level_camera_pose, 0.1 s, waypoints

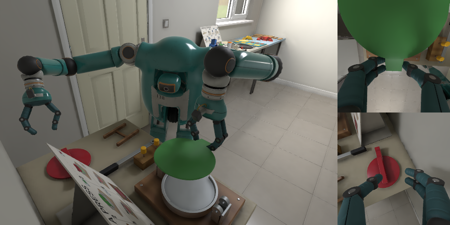R -440 426 574, 26 82 -51, -89 0 -45, 49, tips 0 -33 146, 12 32 147, -12 32 147. L 117 361 444, -3 100 -4, -74 1 67, 34, tips 0 27 146, 12 -24 147, -12 -24 147. Base. Camera 579, 2 51 86, 100 -4 0
R390607393526582449411500455049t500500500i500500500m500500500 L529590361497600496426501567034t500500500i500500500m500500500 B500500500

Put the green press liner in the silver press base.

R390607393526582449411500455048 L529596360498600497427501568019t500494499i500505499m500505499
